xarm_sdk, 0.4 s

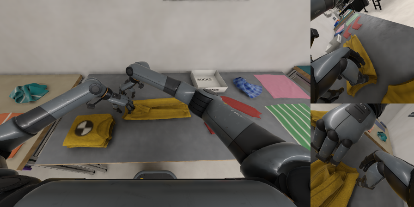R 583 175 870, -1 0 -100, -6 100 0, 33, tips 17 22 123, 26 71 125, 6 72 125, -15 72 121. L 466 180 871, 0 0 -100, -6 100 0, 33, tips 17 -22 124, 26 -71 125, 6 -72 125, -15 -72 121. Base. Head 0 52. Camera 125 0 1382, 62 0 -79, 0 -100 0
right.set_servo_cartesian([582.6, 175.2, 869.5, -180.0, -0.3, -176.6])
right.set_gripper_position(290)
right.move_thumb(17.1, 22.3, 123.2)
right.move_index(25.7, 71.3, 124.8)
right.move_middle(5.6, 71.8, 124.7)
right.move_ring(-14.8, 71.8, 120.7)
left.set_servo_cartesian([466.3, 179.8, 871.0, 179.9, 0.2, -176.8])
left.set_gripper_position(294)
left.move_thumb(16.7, -21.9, 123.8)
left.move_index(25.7, -71.3, 124.8)
left.move_middle(5.6, -71.8, 124.5)
left.move_ring(-14.8, -72.0, 120.8)
base.move(0.0, 0.0, 0.0)
head.move(-0.1, 52.0)

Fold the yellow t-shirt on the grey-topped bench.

right.set_servo_cartesian([582.6, 175.5, 852.0, -180.0, -0.3, -176.6])
right.set_gripper_position(293)
right.move_thumb(17.1, 22.0, 123.3)
right.move_index(25.5, 71.5, 124.8)
right.move_middle(5.6, 72.1, 124.2)
right.move_ring(-14.9, 71.7, 120.8)
left.set_servo_cartesian([465.7, 180.1, 853.3, 179.9, 0.3, -176.8])
left.set_gripper_position(293)
left.move_thumb(17.2, -21.8, 123.5)
left.move_index(25.9, -71.9, 124.4)
left.move_middle(5.6, -71.8, 124.0)
left.move_ring(-15.1, -72.1, 120.9)
head.move(0.0, 52.0)
